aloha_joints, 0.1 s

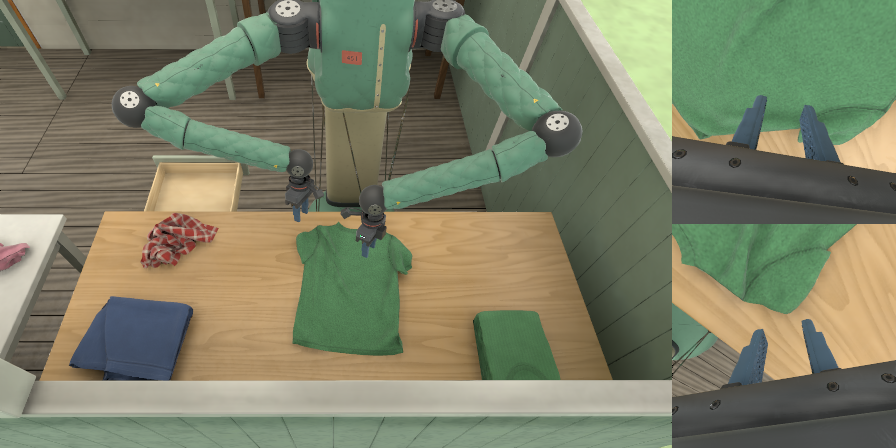R joints 81 58 -112 137 51 -74 26, 519 -221 942, 21 -2 -98, 85 -48 19, 39. L joints 91 28 -115 114 69 -66 -30, 667 1 951, 18 -2 -98, -83 53 -16, 38. Torso joints 815. Base. Camera 1387 -121 2116, -57 1 -82, 2 100 1
[1.593, 0.484, -2.008, 1.986, 1.203, -1.149, -0.516, 0.34, 1.418, 1.014, -1.958, 2.395, 0.892, -1.298, 0.460, 0.35, 0.815, 0.000, 0.000, 0.000]

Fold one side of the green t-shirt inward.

[1.591, 0.406, -1.994, 1.860, 1.302, -1.139, -0.724, 0.34, 1.410, 1.012, -1.949, 2.371, 0.927, -1.285, 0.549, 0.35, 0.815, 0.000, 0.000, 0.000]
